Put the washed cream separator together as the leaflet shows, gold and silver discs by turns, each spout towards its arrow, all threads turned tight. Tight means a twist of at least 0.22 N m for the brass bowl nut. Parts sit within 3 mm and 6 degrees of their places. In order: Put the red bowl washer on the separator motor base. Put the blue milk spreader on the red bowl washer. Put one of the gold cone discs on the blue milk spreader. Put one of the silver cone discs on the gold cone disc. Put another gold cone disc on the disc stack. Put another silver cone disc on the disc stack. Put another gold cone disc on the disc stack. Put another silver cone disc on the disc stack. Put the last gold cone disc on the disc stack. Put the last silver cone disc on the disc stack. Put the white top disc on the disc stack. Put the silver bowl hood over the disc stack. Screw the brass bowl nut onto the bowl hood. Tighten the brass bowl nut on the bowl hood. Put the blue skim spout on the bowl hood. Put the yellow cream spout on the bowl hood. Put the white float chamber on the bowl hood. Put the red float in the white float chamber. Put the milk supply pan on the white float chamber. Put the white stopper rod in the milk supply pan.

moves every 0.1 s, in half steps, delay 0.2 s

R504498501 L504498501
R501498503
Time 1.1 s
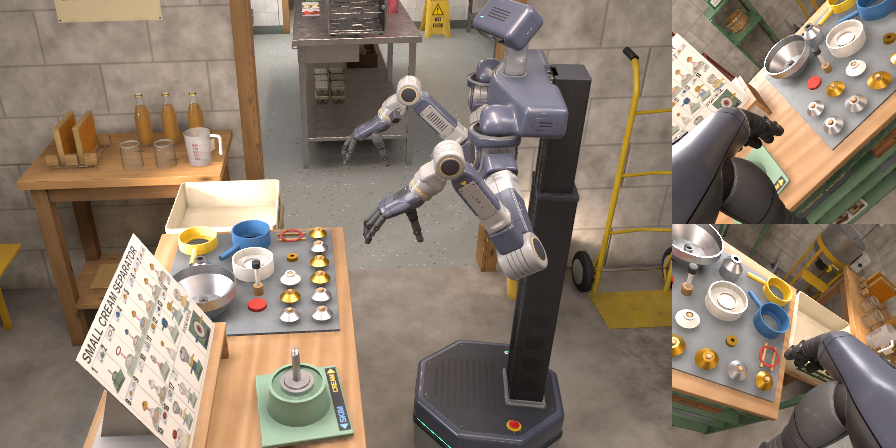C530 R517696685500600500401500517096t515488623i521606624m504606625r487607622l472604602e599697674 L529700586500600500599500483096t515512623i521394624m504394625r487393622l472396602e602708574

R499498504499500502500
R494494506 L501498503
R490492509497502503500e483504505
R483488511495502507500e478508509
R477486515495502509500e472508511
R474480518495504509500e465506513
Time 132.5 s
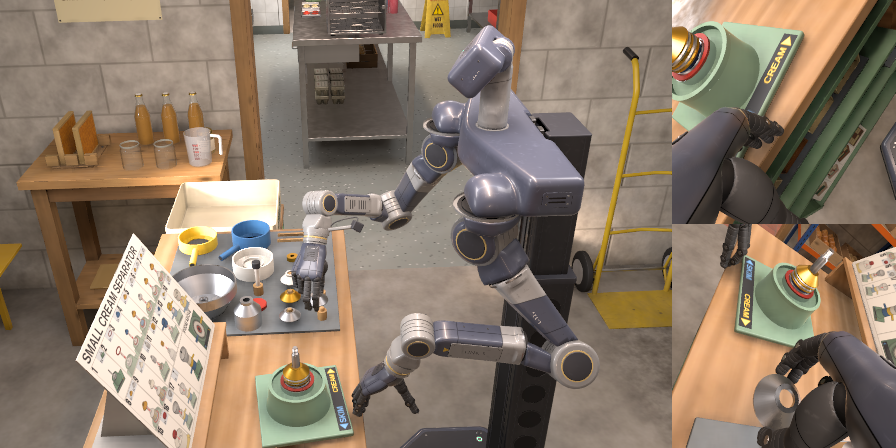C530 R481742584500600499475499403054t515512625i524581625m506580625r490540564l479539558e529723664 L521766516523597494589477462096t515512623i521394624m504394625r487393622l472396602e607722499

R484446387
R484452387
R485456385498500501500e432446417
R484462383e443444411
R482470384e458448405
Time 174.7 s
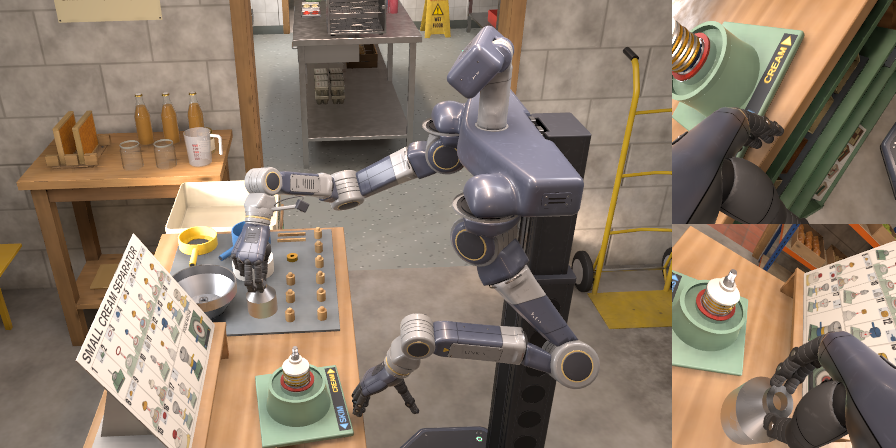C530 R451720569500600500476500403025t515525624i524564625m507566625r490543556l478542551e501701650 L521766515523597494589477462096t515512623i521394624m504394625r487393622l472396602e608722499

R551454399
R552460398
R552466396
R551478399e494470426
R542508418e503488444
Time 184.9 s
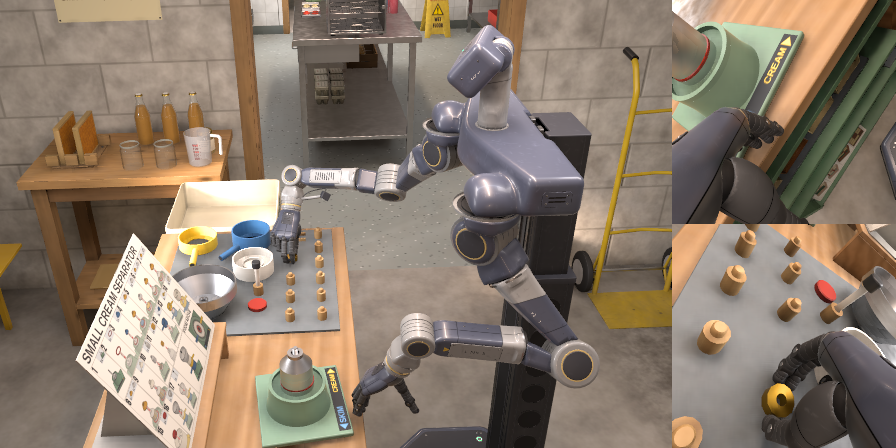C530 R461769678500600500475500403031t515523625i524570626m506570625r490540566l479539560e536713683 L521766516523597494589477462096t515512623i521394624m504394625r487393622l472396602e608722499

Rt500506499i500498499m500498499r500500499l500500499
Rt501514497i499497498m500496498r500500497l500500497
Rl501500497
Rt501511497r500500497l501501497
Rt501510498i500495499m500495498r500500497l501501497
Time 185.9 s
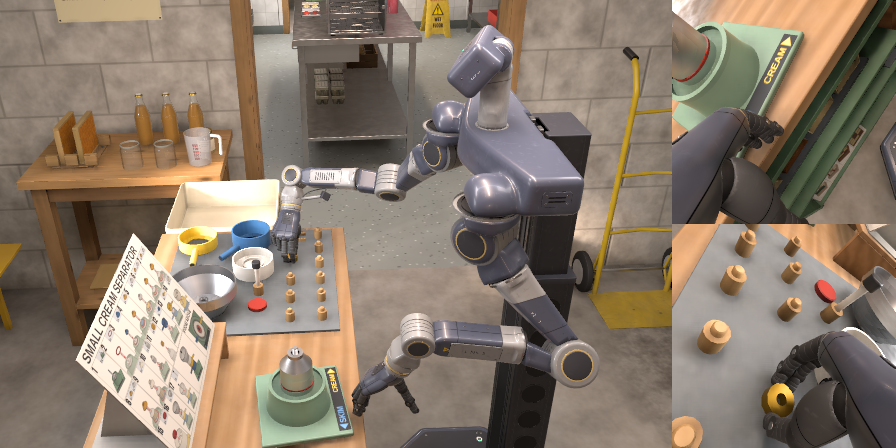C530 R461770678500600500475500403027t515525624i524566625m506568625r490540560l479540554e536713683 L521766516523597494589477462096t515512623i521394624m504394625r487393622l472396602e608722499

R501478497
R501458491r499501498
R504438463500498500500t501512497i499494498r499501499l500501499
R508428430t501513497
R510432404500496500500t502514497i499493498m499493498r500502499e509510497
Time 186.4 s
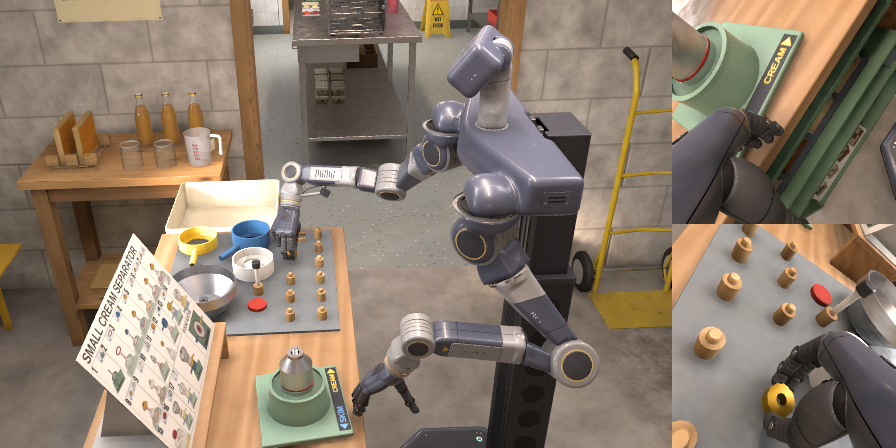C530 R461765678500600500475500403027t515526624i524567626m507568625r490541557l479541552e537712684 L521766516523597494589477462096t515512623i521394624m504394625r487393622l472396602e608722499

R509440394499494498500
R509446387497494499500
R510450385498494501500
R511454382500494500500e479504482
R511456380500494500500e471498482
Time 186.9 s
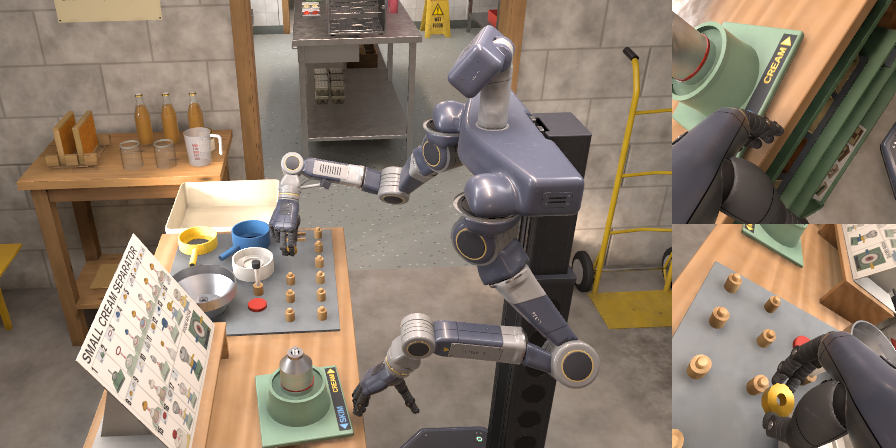C530 R463748653500600500479500402026t516526624i524566625m506567625r490543556l478542551e538715682 L521766516523597494589477462096t515512623i521394624m504394625r487393622l472396602e608722499

R511458380498494501500e463496479
R511462380498494501500
R509464381500494500500
R511466380500494500500
R511466380498494501500
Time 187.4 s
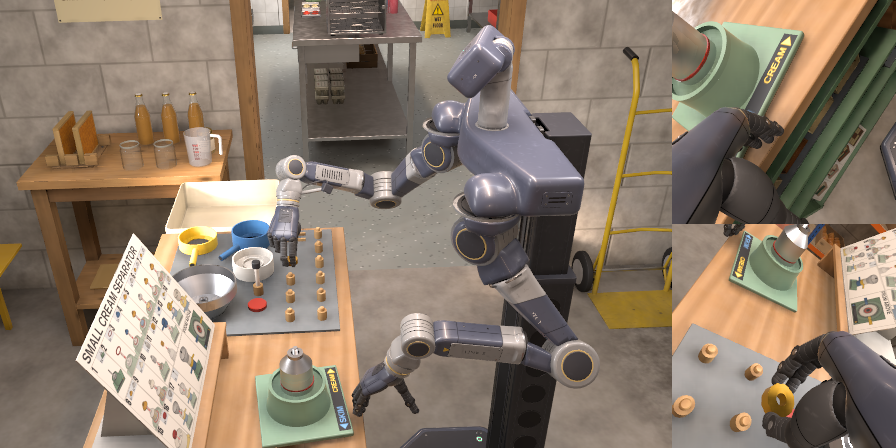C530 R465737620500600500485500401026t516526624i524566625m506567625r490543556l478542551e529715676 L521766516523597494589477462096t515512623i521394624m504394625r487393622l472396602e608722499

R511468380498494501500t500514496e442478458
R511470380498494501500e440472453
R511472380498494501500e442472441
R510472379498496501500e446470432
R510474379500496500500e447468425
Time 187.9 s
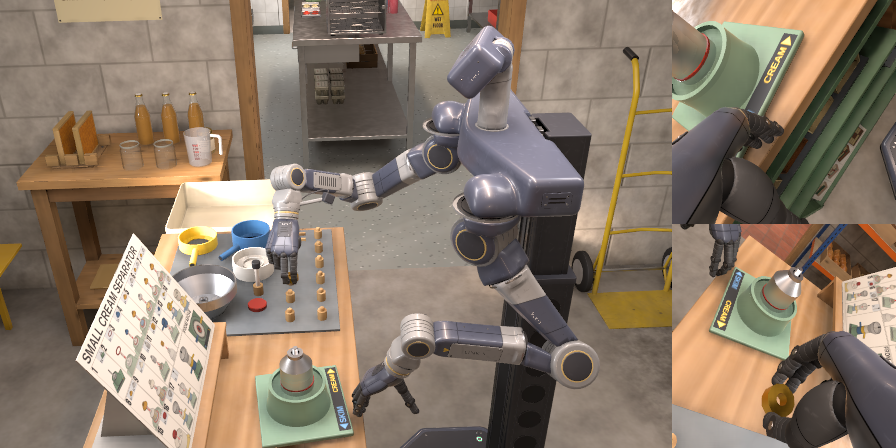C530 R467728588500600500491500400026t515526624i524566625m506567625r490543556l478542551e514710664 L521766516523597494589477462096t515512623i521394624m504394625r487393622l472396602e608722499

R512476378500494500500e452466419
R512480378498494501500e461466414
R510482379498494501500e470464409
R511488380499494503500e477464406
R510500385499494503500e488470407
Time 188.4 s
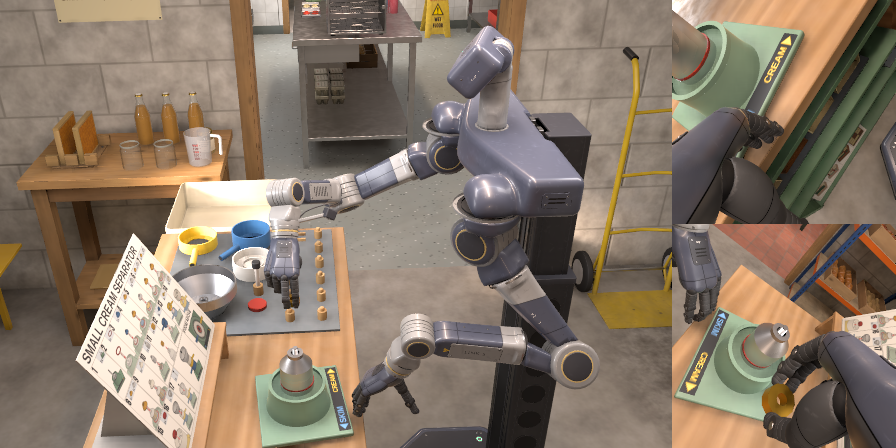C530 R470722554501600500496501400026t515526624i523566625m506567625r490543556l478542551e500700643 L521766515523597494589477462096t515512623i521394624m504394625r487393622l472396602e608722499

R510512398498496501500e497478415
R506526437498498501500
R503534476499498503500
R499526498
hold
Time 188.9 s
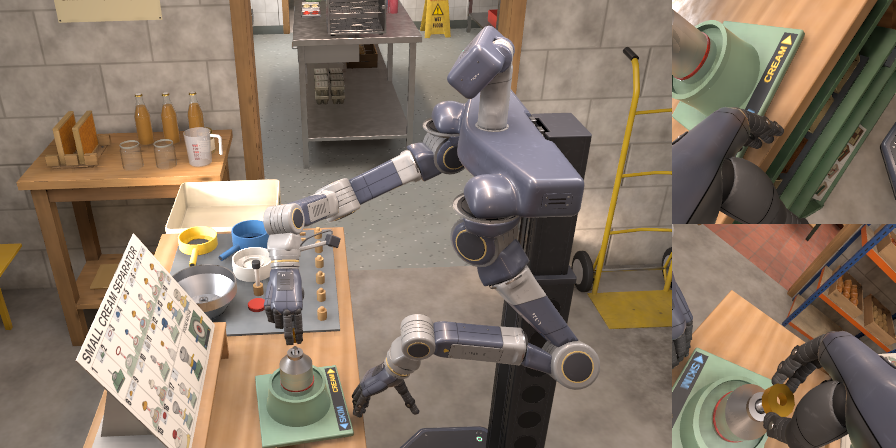C530 R472723525501600500500500400026t515526624i524566625m506567625r490543556l478542551e497693620 L521766515523597494589477462096t515512623i521394624m504394625r487393622l472396602e608722499

hold
hold
hold
hold
R502498506
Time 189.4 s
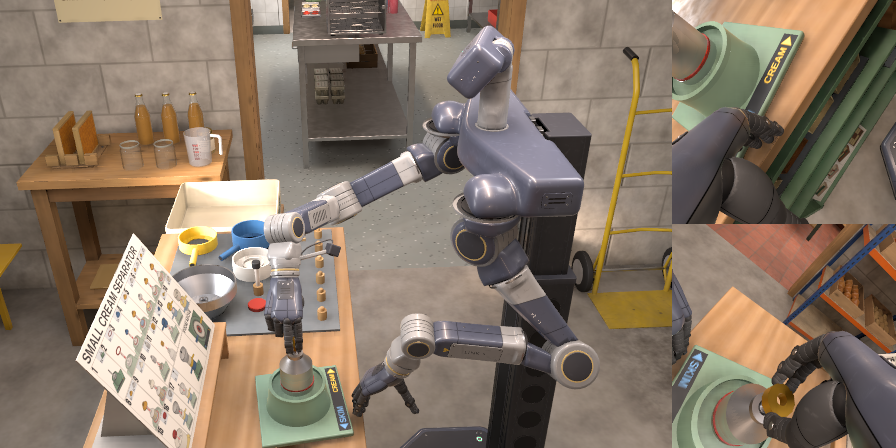C530 R472727525500600500501500400026t515526624i524566625m506567625r490543556l478542551e498695620 L521766515523597494589477462096t515512623i521394624m504394625r487393622l472396602e608722499

hold
R502498506
hold
hold
hold
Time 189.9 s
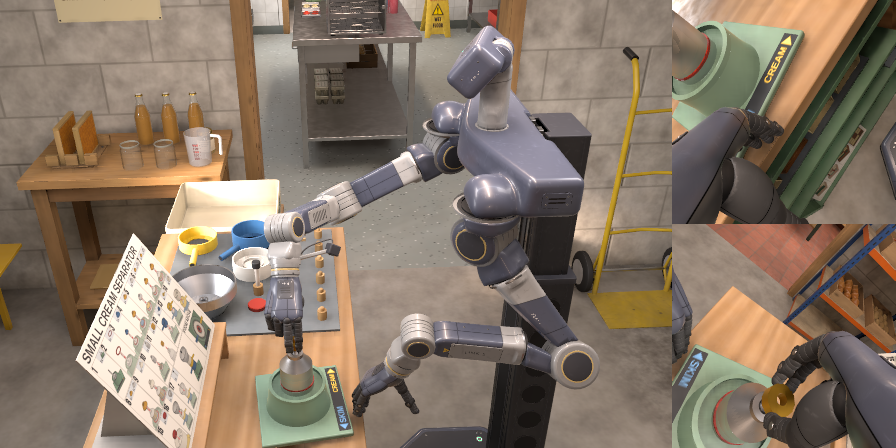C530 R472727525500600500501500400026t515526624i523566625m506567625r490543556l478542551e498695620 L521766515523597494589477462096t515512623i521394624m504394625r487393622l472396602e608722499

R503500503499500503500
R505502503497500503500
R503508503
R501512504
R501512502
R503510501
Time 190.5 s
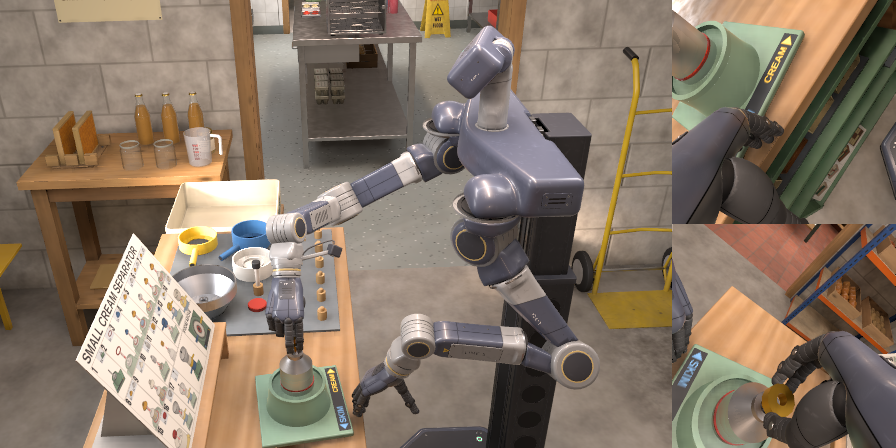C530 R472728526499600499501499400026t515526624i523566625m506567625r490543556l478542551e498697621 L521766515523597494589477462096t515512623i521394624m504394625r487393622l472396602e608722499

hold
hold
R503502501501540502500e514526504
R503502501501580502500
R503500501500598500500
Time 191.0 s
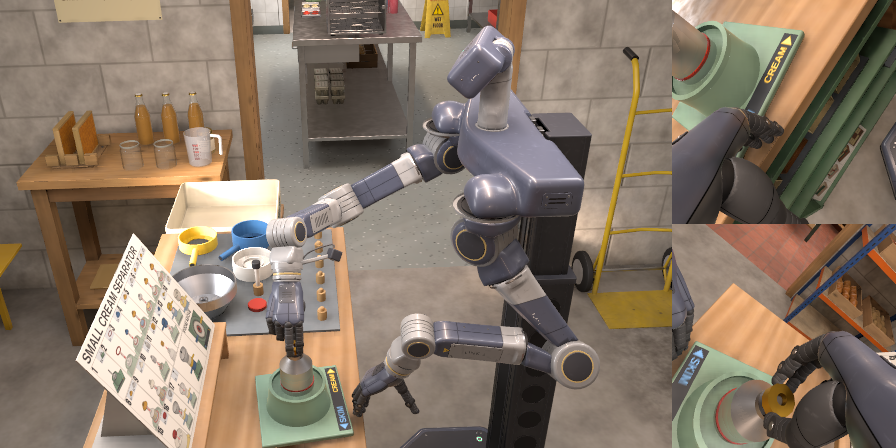C530 R472730526499600499501499400026t515526624i524566625m506567625r490543556l478542551e499698621 L521766515523597494589477462096t515512623i521394624m504394625r487393622l472396602e608722499

R503502501500602500500
R502502499500604500500
R500502500501610502500
R501500502501614502500
R501500502502616499500e520464403
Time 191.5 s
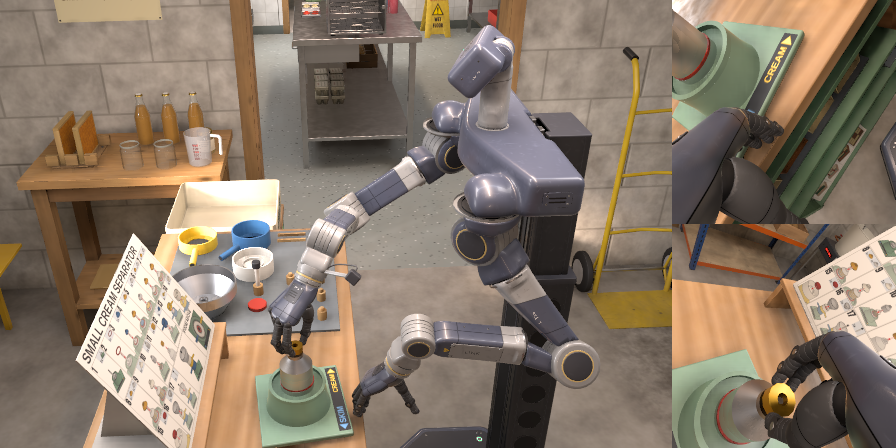C530 R472730525499600500418499442026t514526624i524566625m506567625r490543556l478542551e503703613 L521766515523597494589477462096t515512623i521394624m504394625r487393622l472396602e608722499

R501500502502600499500t503513497m501493497
R503500503501556502500
R503500503
hold
hold
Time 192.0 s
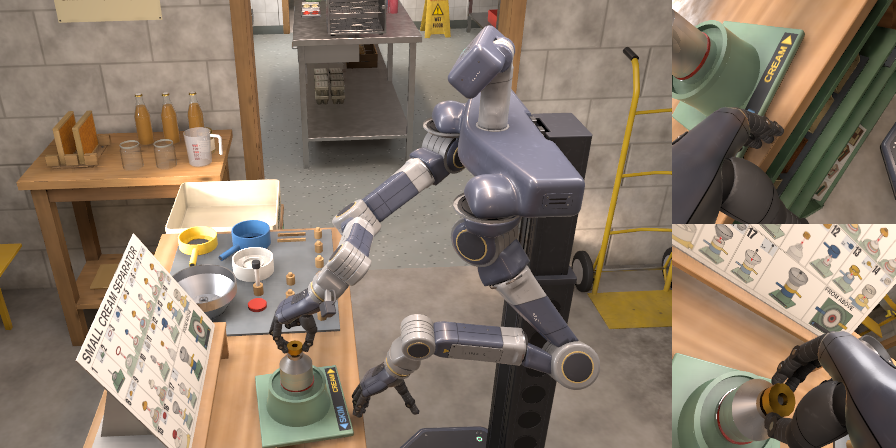C530 R472730525499600501401499517026t515526624i524566625m507568625r490543556l478542551e508697596 L521766515523597494589477462096t515512623i521394624m504394625r487393622l472396602e608722499

R482498491499488498500t501508498i499496499m500495498
R465496482497478499500t500501500i500499500m500499500e487482504
R458494482498474501500t499500500i501504501m500502501
R461496492498472501500t499501500i501506501m500506501
R466498501498472501500t498501499i500506500m500506500
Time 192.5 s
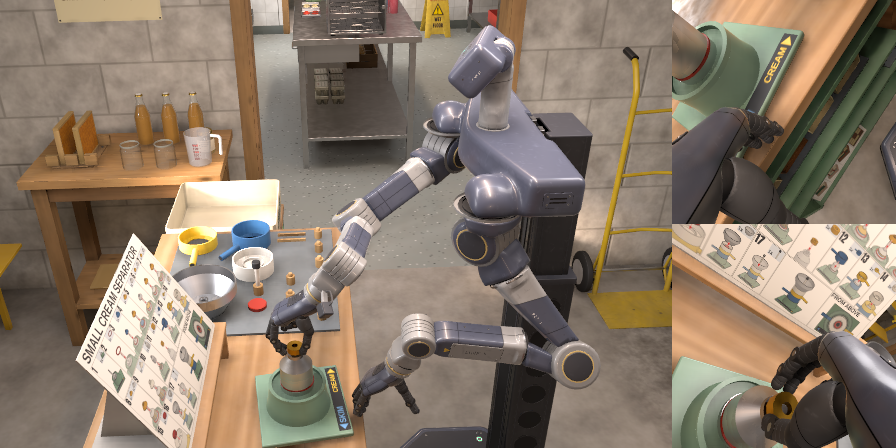C530 R469730522500600500400500509026t517523624i523563624m507565624r490543556l478542551e507695597 L522766515523597494589477462096t515512623i521394624m504394625r487393622l472396602e608722499

R473498507500472500500t497498499i500507500m500506500r500499501l500499501
R481498513500472500500t495497499i500506500m500505500r500499502
R487498519498472501500t493496500r500498506l501498505
R497498524498470501500t492494500i500502500r500499504l501499504
R508500525500470500500t492493500r500499506l501498504
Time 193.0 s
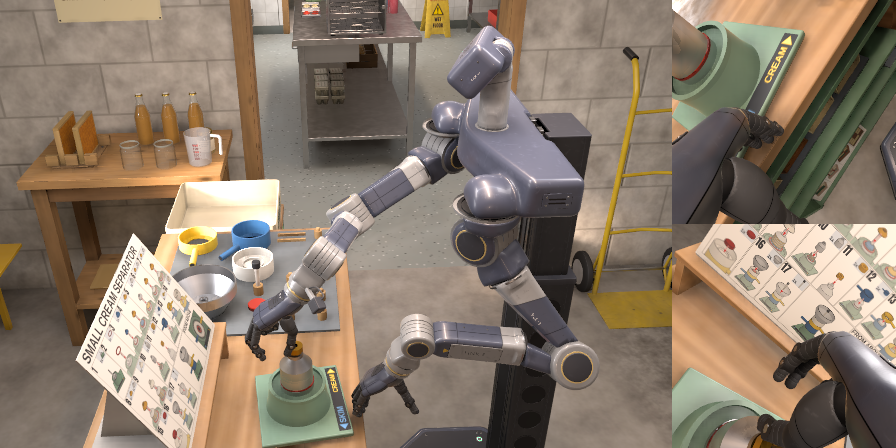C530 R461730521500600500401500484037t520522624i524573625m507574625r490542557l478541552e504695602 L521766515523597494589477462096t515512623i521394624m504394625r487393622l472396602e608722499

R520502521500472500500t493491501r500499505l501498503
R527502512500472500500t496490501r500499503l500499502
R534500501500470500500t500490501m499500500r500500502l500500502
R534498495501470502500
R531498485500472500500t504497500e497500509
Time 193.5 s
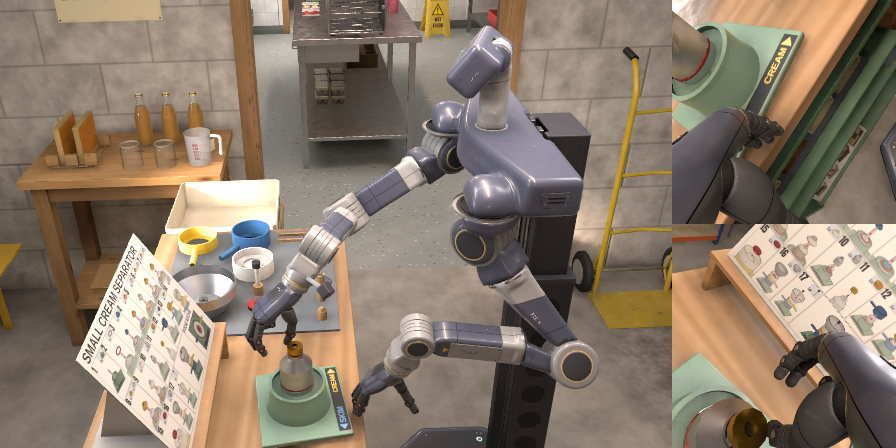C530 R463730526500600500410500457044t509516624i524575625m507575625r490540565l479538558e502700613 L521766516523597494589477462096t515512623i521394624m504394625r487393622l472396602e608722499

R527498478500474500500t505500501l500501501
R517498475500474500500t505503501
R511498471498472501500t506506500
R501498470498472501500t504508500
R492500475500474500500t502510500
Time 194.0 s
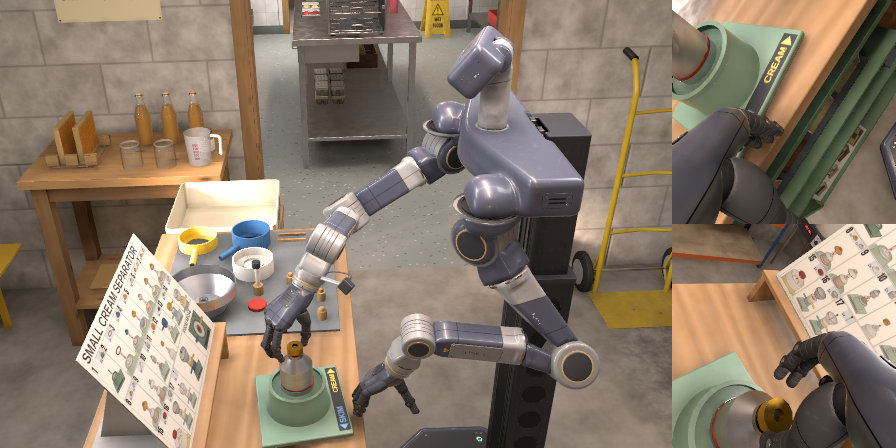C530 R470730522500600500422500437051t513510625i524575625m506575625r490540566l479539559e502700613 L521766515523597494589477462096t515512623i521394624m504394625r487393622l472396602e608722499

R485500482500474500500t500511499
R479498488498474501500t498511499
R477498499498474501500t496508499
R478500511500472500500t494504499
R487500519500472500500t495500500
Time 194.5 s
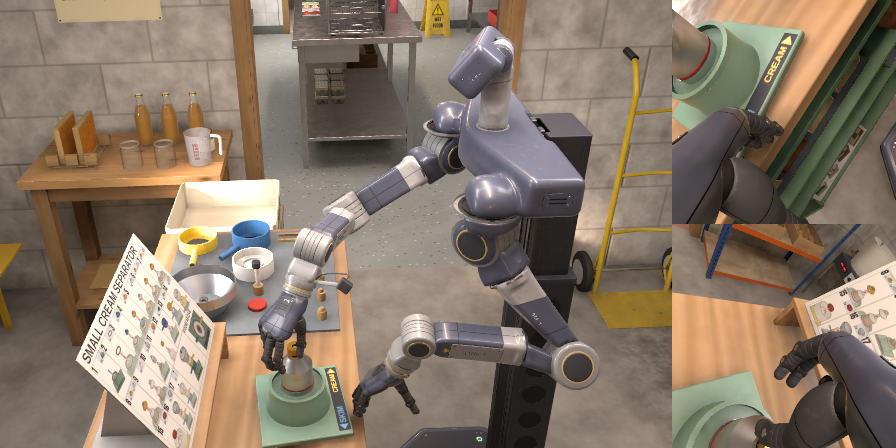C530 R468730514500600500441500419041t520519624i524575625m506575625r490540566l479539560e501698610 L521766515523597494589477462096t515512623i521394624m504394625r487393622l472396602e608722499

R494500525500474500500t495496500
R506500525500474500500t498495501
R515500527500474500500t499492501
R525502525500472500500t501490502e497506524
R532502521499472498500t503488502
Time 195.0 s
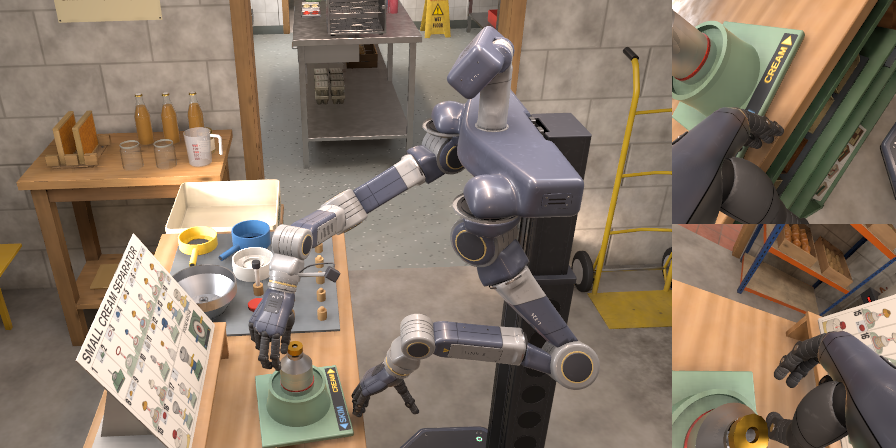C530 R465730518500600500463500407034t513527623i524575625m506575625r490540566l479539560e500698613 L521766515523597494589477462096t515512623i521394624m504394625r487393622l472396602e608722499

R539502510499472498500t506489501
R542500499499474498500t508493501
R540500489500474500500t509499501
R534500480500472500500t508503500
R521500476500474500500t505507500
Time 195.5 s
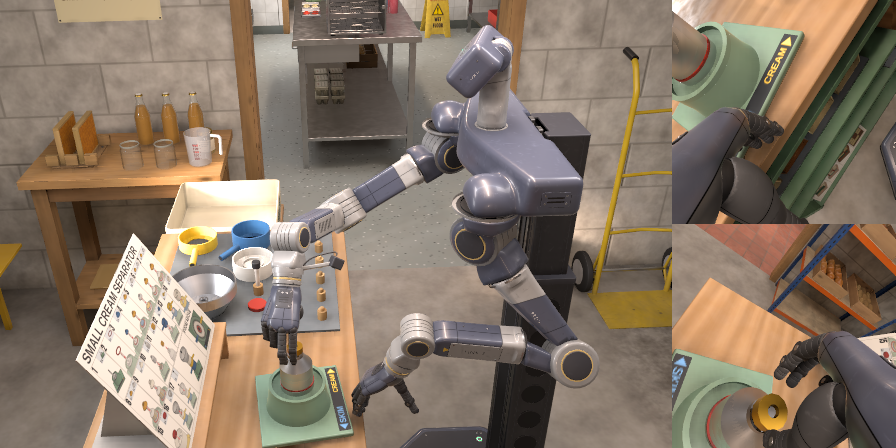C530 R471730522500600500488499401050t511511624i524575625m506575625r490540566l479539560e500699617 L521766516523597494589477462096t515512623i521394624m504394625r487393622l472396602e608722499

R513498475500474500500t502508500
R503498478500472500500t499508500
R494498483500472500500t496507499
R486498490500474500500t494506499
R480500498500474500500t492503499
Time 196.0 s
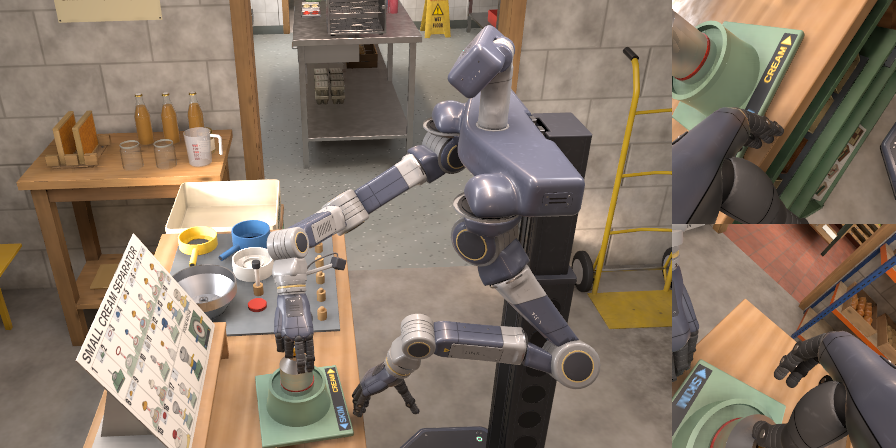C530 R477731515500600500517500401044t523516625i524575625m506575625r490540566l479539560e501695607 L521766515523597494589477462096t515512623i521394624m504394625r487393622l472396602e608722499

R480500509500474500500t492499500
R483502518500472500500t492496500
R488502527500472500500t494493501
R496502533500472500500t497491501
R504502539502474499500t500489501
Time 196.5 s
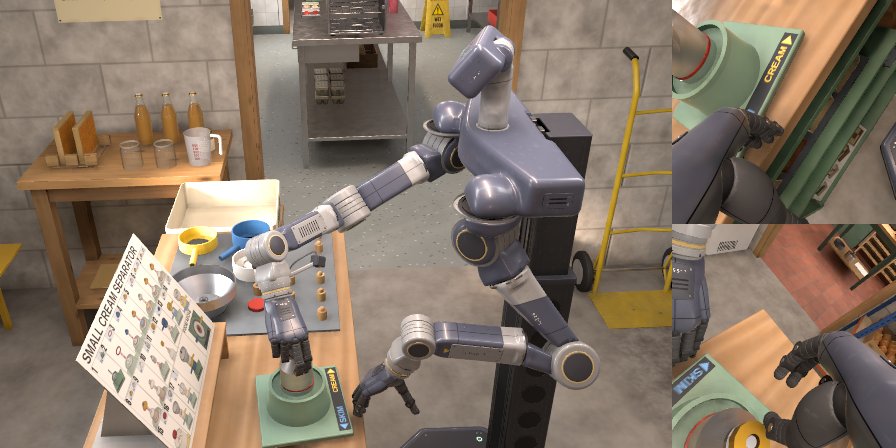C530 R473730514500600499538499408035t514526623i524575625m506575625r490540566l479539560e502689601 L521766515523597494589477462096t515512623i521394624m504394625r487393622l472396602e608722499

R511502539502476499500t504490501
R507504540502484499500t506492501
R502504537t508496501
R497502524t506501501
Rt502504500
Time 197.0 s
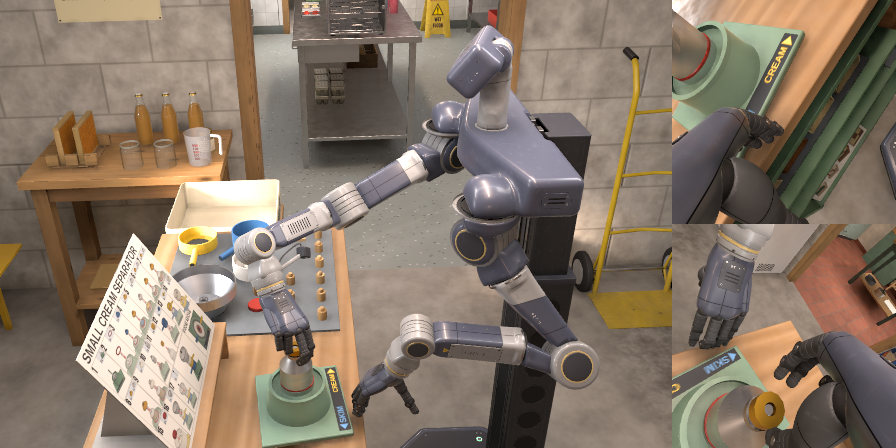C530 R472731523500600500558500419047t512513624i524575625m506575625r490540566l479539560e500689603 L521766515523597494589477462096t515512623i521394624m504394625r487393622l472396602e608722499

Rt500505500
hold
R507498502
R525496498
R542494492e498514513
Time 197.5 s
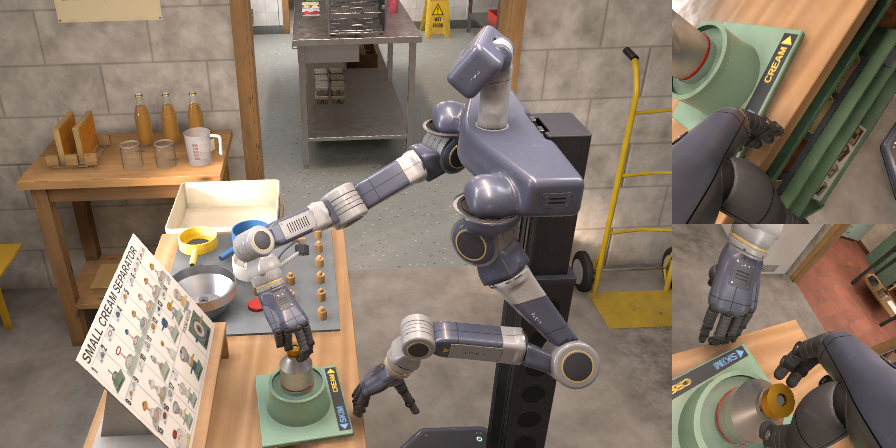C530 R472731525501600500558500419043t515517625i524575625m506575625r490540566l479539560e500689604 L521766515523597494589477462096t515512623i521394624m504394625r487393622l472396602e608722499

R541496484
R530496477498500501500t499503499
R522498472t499507499
R513498468t497509499
R496498470t495509499
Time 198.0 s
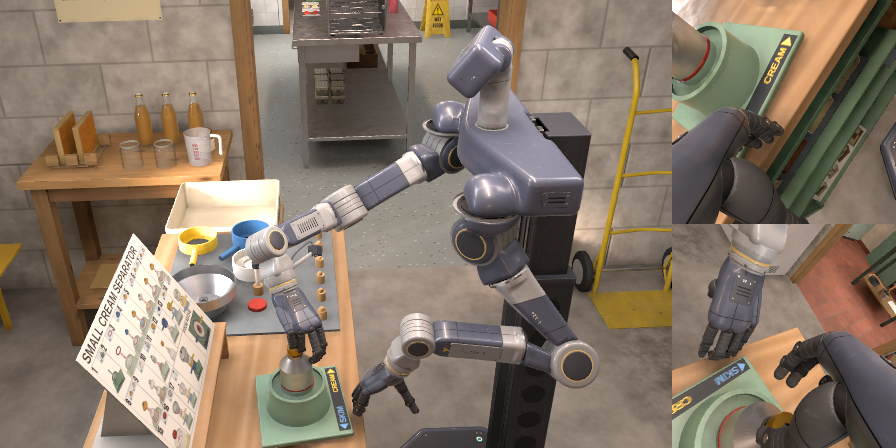C530 R479731522500600500558500418049t517512625i524575625m506575625r490540566l479539560e501691605 L521766516523597494589477462096t515512623i521394624m504394625r487393622l472396602e608722499

R483498474t493506499
R473500484t492502500
R470500497t494498500
R473500509t497496501
R479500520t499494501
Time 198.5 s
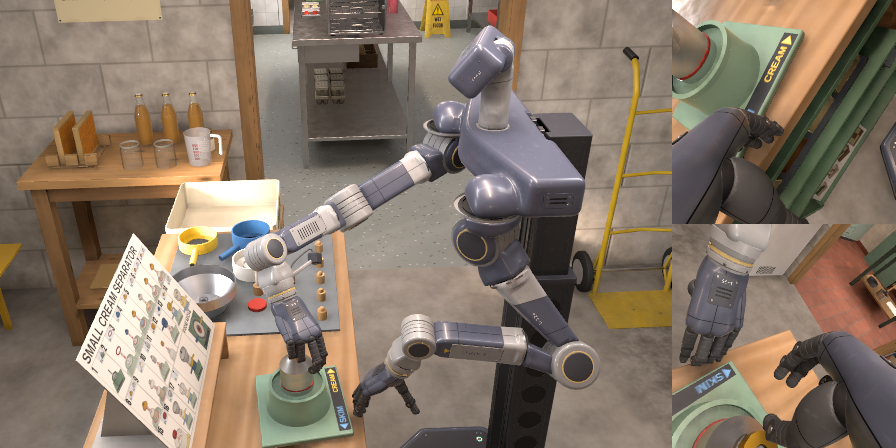C530 R478731515501600500558500418036t514524623i524575625m506575625r490540566l479539560e503686597 L521766515523597494589477462096t515512623i521394624m504394625r487393622l472396602e608722499

R488498527t501494501
R497500535t504492501
R509502535t506492501
R521502531t508493501
R532500519t510497501
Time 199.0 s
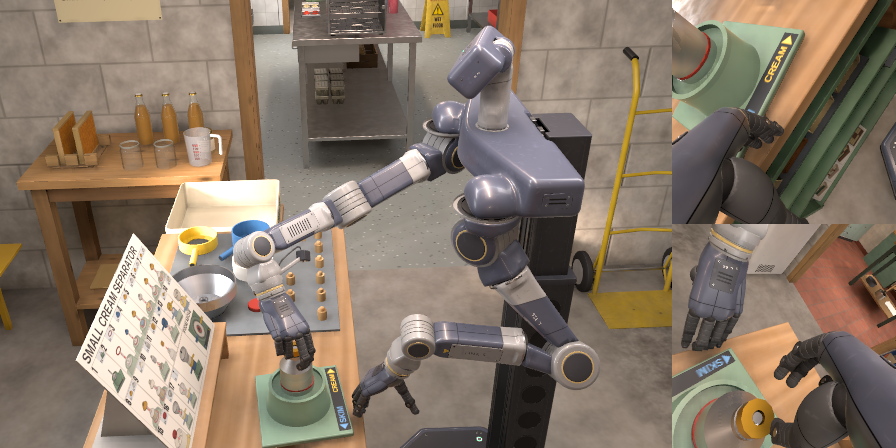C530 R472731519500600500558500419039t508522624i524575625m506575625r490540566l479539560e502685598 L521766515523597494589477462096t515512623i521394624m504394625r487393622l472396602e608722499

R537498504t510502501
R535498490t507506500
R529498480t504509500
R516500473t500508500
R505500471t496509499
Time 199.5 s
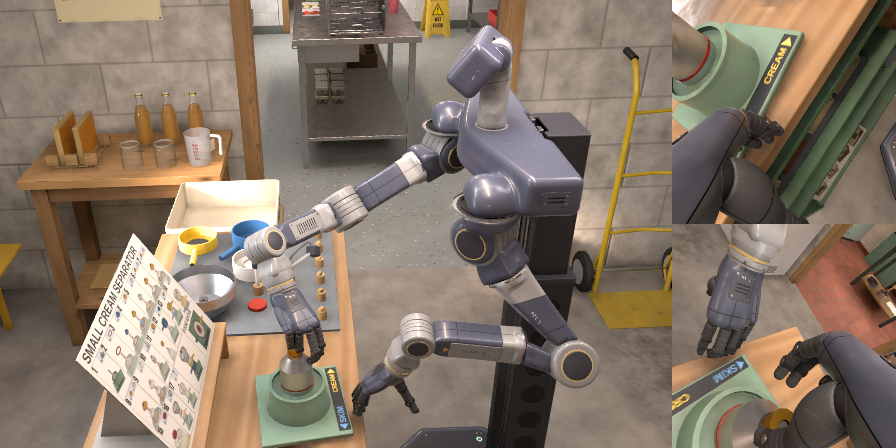C530 R478731522500600500558500418049t519511625i524575625m506575625r490540566l479539560e501692605 L521766516523597494589477462096t515512623i521394624m504394625r487393622l472396602e608722499

R492498475t494505499
R481498481t493503499
R473500490t492499500
R469500502t492496501
R472500516t493494501
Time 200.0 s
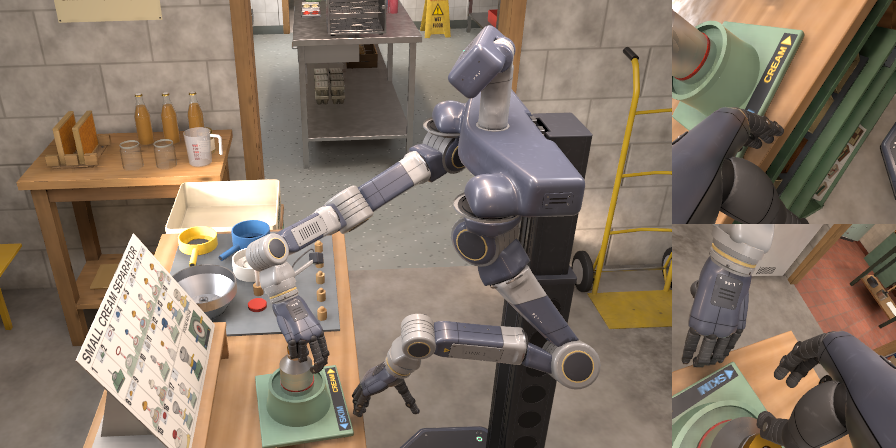C530 R479731515501600500558500419036t521524624i524575625m506575625r490540566l479539560e503687597 L521766515523597494589477462096t515512623i521394624m504394625r487393622l472396602e608722499

R477502527t495491501
R488502534t498490501
R502502537t502489501
R516500535t505490501
R525500525t508494501e490526539
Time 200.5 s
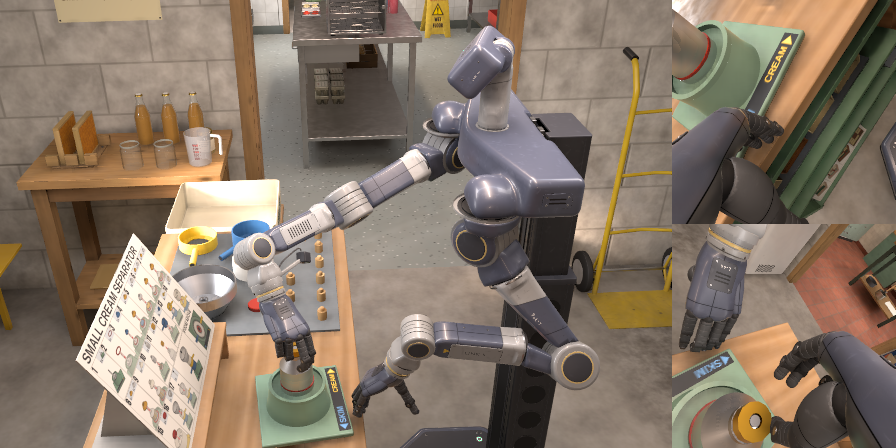C530 R472731518500600499558499419037t508523623i524575625m506575625r490540566l479539560e502684596 L521766515523597494589477462096t515512623i521394624m504394625r487393622l472396602e608722499

R534500512t510499501
R536500501t509504501
R532498487t506508500
R522498478t502510500
R511500471t499511499
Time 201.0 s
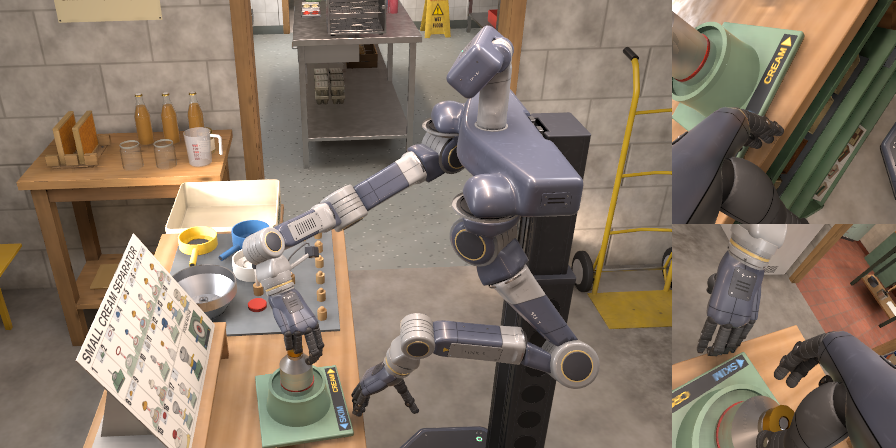C530 R478731523500600500558500418052t517509625i524575625m506575625r490540566l479539560e501692605 L521766516523597494589477462096t515512623i521394624m504394625r487393622l472396602e608722499

R499500471t496509499
R487498475t494507499
R475498483t492503500
R470500497t492499500
R472500509t495496500
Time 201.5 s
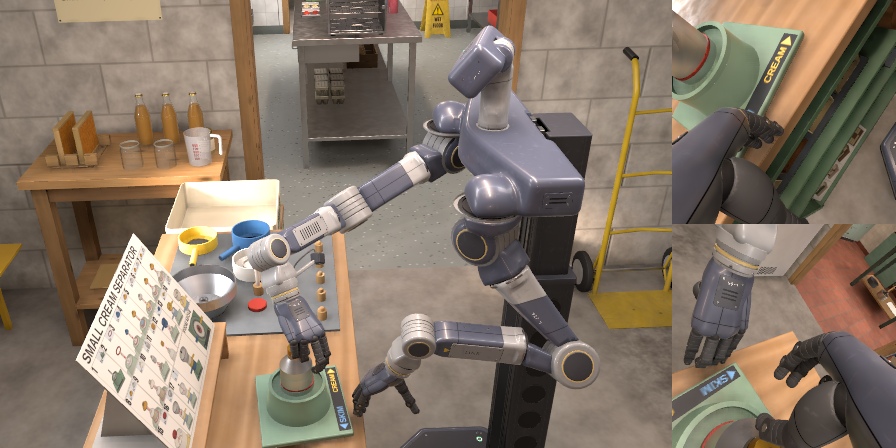C530 R480731516501600500558500418037t521523624i524575625m506575625r490540566l479539560e503688598 L521766515523597494589477462096t515512623i521394624m504394625r487393622l472396602e608722499

R478500522t497493501
R486500528t500492501
R495502535t502490501
R504502539t504490501
R504502539t507492501
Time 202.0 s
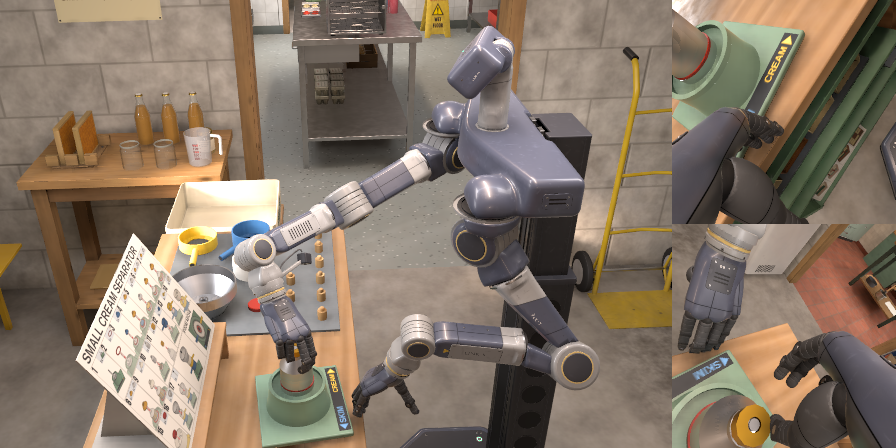C530 R473731517500600499558499419036t510525623i524575625m506575625r490540566l479539560e503684596 L521766515523597494589477462096t515512623i521394624m504394625r487393622l472396602e608722499

R499502536t510496501
R499500523t506500501
Rt501503500
Rt499504500
hold
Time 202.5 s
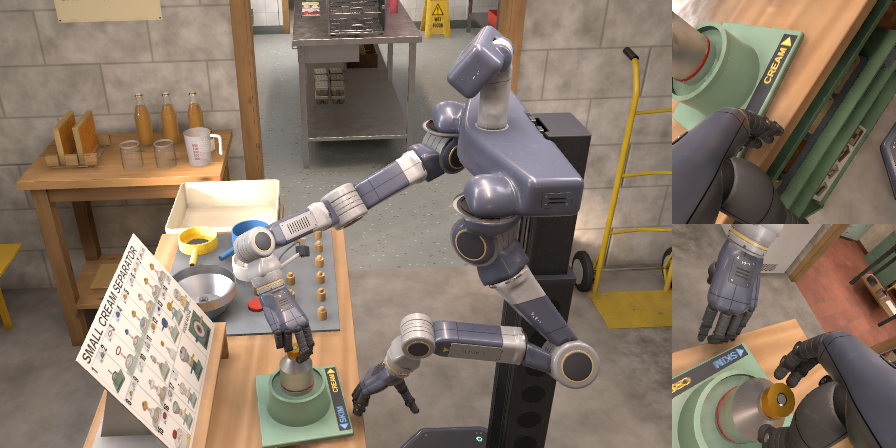C530 R472732525500600500558500419047t516514625i524575625m506575625r490540566l479539560e500689604 L521766516523597494589477462096t515512623i521394624m504394625r487393622l472396602e608722499

R507498502t499502500
R528496503
R549496503
R553496489e502518512
R544496473
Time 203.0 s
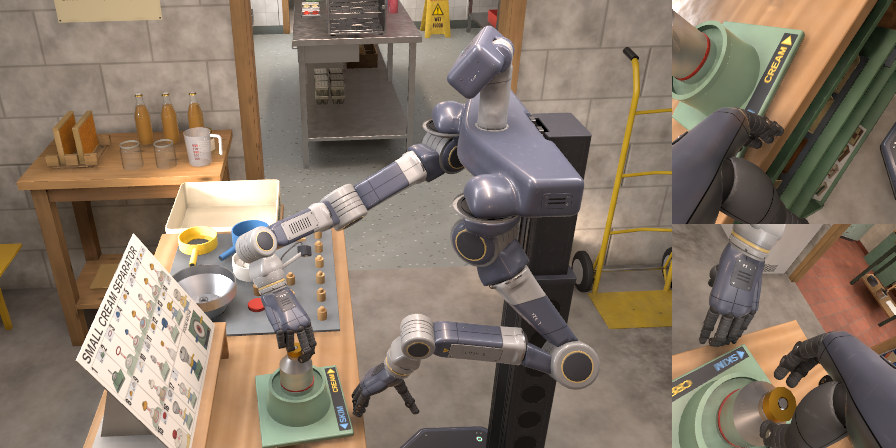C530 R476732525500600500558500419043t515518625i524575625m506575625r490540566l479539560e500693607 L521766515523597494589477462096t515512623i521394624m504394625r487393622l472396602e608722499

R525498456
R504500450
R484498465
R470498485
R468498500
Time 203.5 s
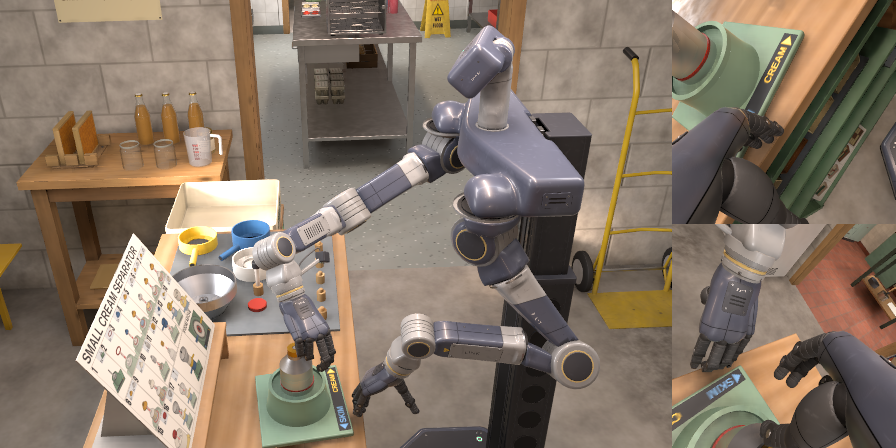C530 R482732515500600500558500419042t515518625i524575625m506575625r490540566l479539560e503689599 L521766515523597494589477462096t515512623i521394624m504394625r487393622l472396602e608722499

R471498508
R473500515t499495500
R477502520t499493500
R484502527t500491501
R492502532t501489501
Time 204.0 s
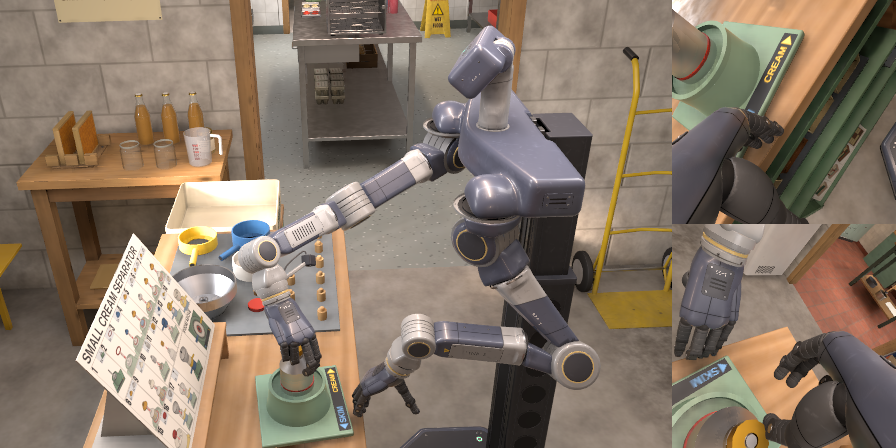C530 R475731514501600500558499419036t515525624i524575625m506575625r490540566l479539560e504683594 L521766515523597494589477462096t515512623i521394624m504394625r487393622l472396602e608722499

R501502534t503488501
R507502534t506490501
R506502536t508495501
R501502534t508500501
R497502522t502504500
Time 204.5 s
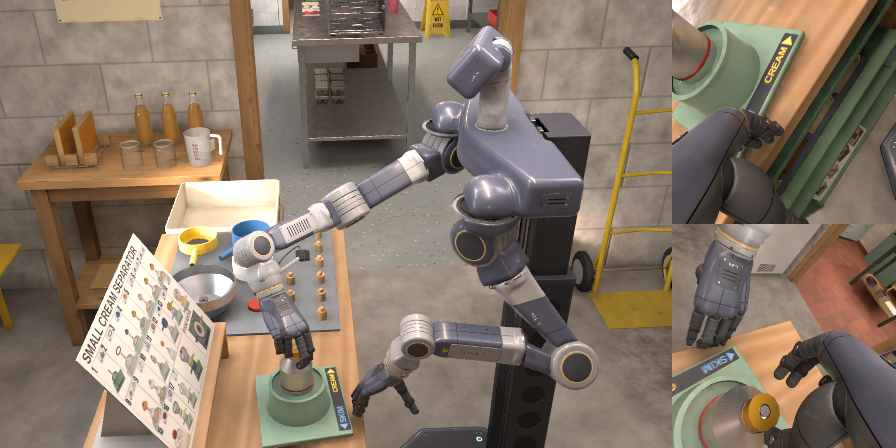C530 R472732521500600500558500419048t510512624i524575625m506575625r490540566l479539560e501687600 L521766515523597494589477462096t515512623i521394624m504394625r487393622l472396602e608722499

Rt499506500
hold
Rt498503500
Rt499504500i500496500m500497500
Rt499512500i500488500m500489500
